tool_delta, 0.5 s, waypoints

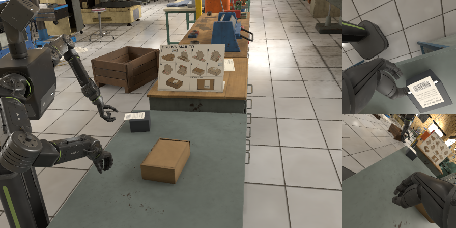R -339 791 1166, 0 100 0, 18 0 98, 5, tips 13 31 105, 18 48 106, 3 48 105, -10 48 102, -23 50 92. L -364 793 1702, 89 44 13, 41 -89 20, 28, tips 13 -19 104, 20 -60 105, 5 -60 105, -8 -34 56, -18 -33 50. Base. Camera 900, -3 43 90, 100 6 0

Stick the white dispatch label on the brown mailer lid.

R500500500500500500501t500500500m500500500l500500500 L532496501487486521501t500500500i500500500m500500500r500500501l500501500 B500500500
